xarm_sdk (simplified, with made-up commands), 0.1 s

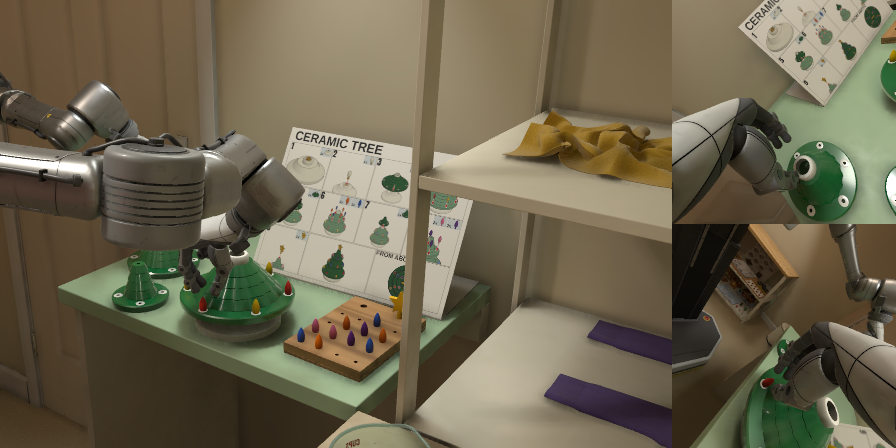R 562 -188 106, 9 21 -97, -53 84 13, 15, tips 16 35 134, 25 66 135, 7 66 135, -11 43 70. L 626 147 134, 0 0 -100, -100 -1 0, 43, tips 14 -21 134, 26 -80 136, 7 -80 135, -11 -43 71. Base. Camera 86 -1229 655, 54 76 -36, 82 -57 2
right.set_servo_cartesian([562.3, -188.4, 106.1, 172.2, 10.9, -149.3])
right.set_gripper_position(120)
right.move_thumb(16.0, 35.1, 134.1)
right.move_index(25.4, 65.8, 135.3)
right.move_middle(6.7, 66.0, 135.3)
right.move_ring(-10.8, 43.1, 70.4)
left.set_servo_cartesian([626.2, 146.8, 133.9, 179.9, 0.3, -89.7])
left.set_gripper_position(349)
left.move_thumb(13.8, -21.2, 134.0)
left.move_index(25.6, -80.0, 135.6)
left.move_middle(6.9, -79.9, 135.1)
left.move_ring(-10.7, -43.5, 70.9)
base.move(0.0, 0.0, 0.0)

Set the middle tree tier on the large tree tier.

right.set_servo_cartesian([582.8, -199.3, 120.2, 172.2, 10.2, -154.8])
right.set_gripper_position(156)
right.move_thumb(15.2, 33.0, 134.2)
right.move_index(25.5, 68.3, 135.3)
right.move_middle(7.2, 68.2, 135.3)
right.move_ring(-10.8, 43.1, 71.4)
left.set_servo_cartesian([626.3, 146.8, 111.0, 180.0, 0.2, -89.7])
left.set_gripper_position(352)
left.move_thumb(13.4, -21.2, 133.9)
left.move_index(25.9, -80.6, 134.9)
left.move_middle(6.9, -79.8, 135.1)
left.move_ring(-10.7, -44.0, 71.2)
base.move(0.0, 0.1, 0.0)
